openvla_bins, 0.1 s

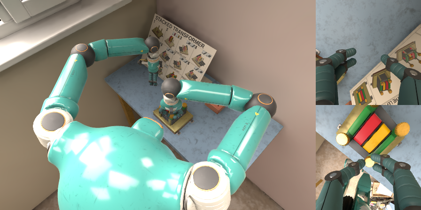R 62 44 920, 6 45 89, 100 0 -7, 12, tips 0 -15 145, 12 13 146, -12 16 146. L -14 -144 1092, 5 54 84, 20 -83 52, 49, tips 0 34 146, 12 -32 147, -12 -32 147. Base. Camera 916, -6 -54 -84

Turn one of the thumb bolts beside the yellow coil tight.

128 128 128 130 149 169 0 128 128 128 128 128 128 128 129 128 128 128 128 128 128 128 99 128 128 128 128 128 128 128 128 128 128 128 128
